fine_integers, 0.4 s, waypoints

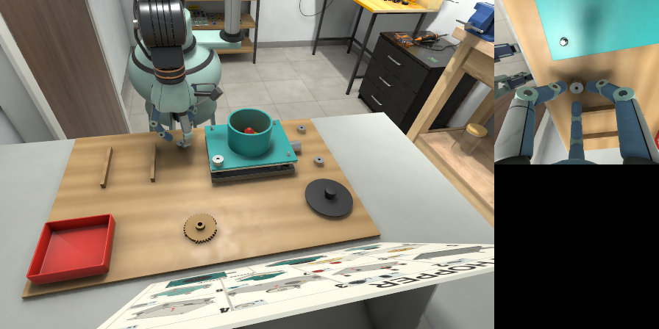R 388 33 44, 1 0 -100, 81 -59 1, 35, tips 0 -26 147, 22 13 146, -22 12 147. Base. Camera 916 94 470, -69 14 -71, 15 99 5
38788,3277,4365,27939,14283,126,3476,0,-2558,14651,2189,1271,14642,-2195,1249,14661,0,0,0

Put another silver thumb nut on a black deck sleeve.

38774,3278,2541,27952,14267,104,3481,0,-2567,14650,2120,1242,14622,-2143,1239,14657,1,0,0
